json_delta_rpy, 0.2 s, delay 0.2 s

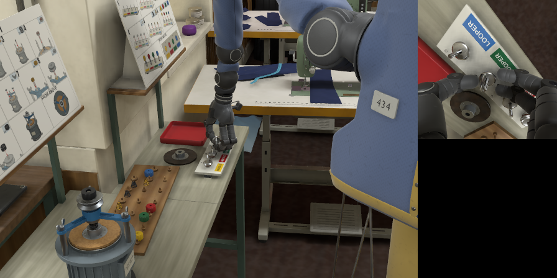R -59 -860 34, 8 -16 -98, 14 98 -14, 28, tips 0 -26 159, 15 24 160, -15 25 160. Base. Camera 1063 538 936, -55 -71 -44, -78 63 -4

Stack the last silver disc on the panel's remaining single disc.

{"arm": {"position": {"x": 1.0, "y": 0.7, "z": 22.3}}}
